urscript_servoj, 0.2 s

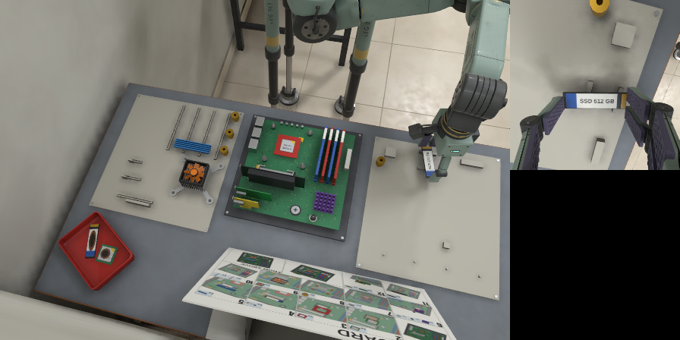R joints -105 102 76 110 74 99 70, 523 334 820, 0 0 -100, -98 -21 0, 79. Torso joints 497. Base. Camera 1014 102 1681, -40 -16 -90, -24 97 -7
servoj([-1.8358, 1.7796, 1.3189, 1.9159, 1.2829, 1.7289, 1.2296])
rq_move(88)
set_torso([0.497])
set_base([0.000, 0.000, 0.0000])

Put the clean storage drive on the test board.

servoj([-1.8173, 1.8338, 1.2644, 1.8957, 1.2149, 1.7629, 1.1528])
rq_move(107)
